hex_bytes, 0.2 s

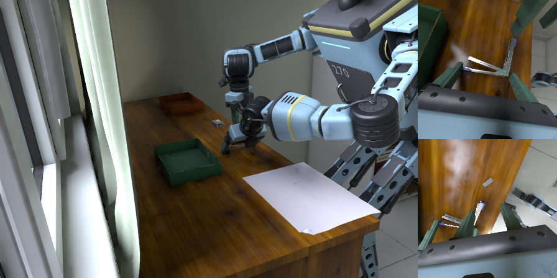R 88 429 1173, 2 100 5, 60 -5 80, 55. L 69 473 1060, -24 76 60, 93 0 37, 100. Base. Camera 492, -2 38 92, 100 6 0

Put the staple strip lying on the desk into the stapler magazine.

81A8017FB7FF7FE6E48058008008008008008002DA800800800
